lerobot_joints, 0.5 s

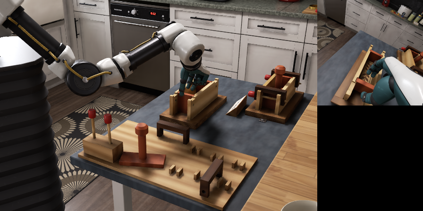R joints 32 16 79 44 -85 -23, 568 -250 110, -11 22 -97, 88 48 1, 45, tips 15 17 125, 23 76 126, 7 77 125, -10 41 66, -21 39 60. Torso joints 457. Base. Camera -92 -1276 638, 43 79 -43, 88 -48 -1
{"j1.pos": 32.3, "j2.pos": 16.4, "j3.pos": 79.4, "j4.pos": 44.3, "j5.pos": -84.7, "j6.pos": -22.9, "grip.pos": 47, "thumb_x.pos": 14.8, "thumb_y.pos": 16.6, "thumb_z.pos": 124.6, "index_x.pos": 23.4, "index_y.pos": 76.5, "index_z.pos": 125.6, "middle_x.pos": 6.5, "middle_y.pos": 77.0, "middle_z.pos": 125.2, "ring_x.pos": -9.7, "ring_y.pos": 40.7, "ring_z.pos": 65.8, "little_x.pos": -21.0, "little_y.pos": 38.7, "little_z.pos": 59.5, "t1.pos": 457.4, "forward.pos": 0.0, "left.pos": 0.0, "turn_left.pos": 0.0}

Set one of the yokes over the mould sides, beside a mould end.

{"j1.pos": 19.7, "j2.pos": 28.1, "j3.pos": 97.6, "j4.pos": 50.1, "j5.pos": -84.2, "j6.pos": -19.5, "grip.pos": 47, "thumb_x.pos": 14.8, "thumb_y.pos": 16.7, "thumb_z.pos": 124.7, "index_x.pos": 23.4, "index_y.pos": 76.7, "index_z.pos": 125.6, "middle_x.pos": 6.5, "middle_y.pos": 77.1, "middle_z.pos": 125.2, "ring_x.pos": -9.7, "ring_y.pos": 39.9, "ring_z.pos": 66.0, "little_x.pos": -20.7, "little_y.pos": 38.7, "little_z.pos": 59.6, "t1.pos": 457.3, "forward.pos": -0.1, "left.pos": -0.1, "turn_left.pos": 0.0}
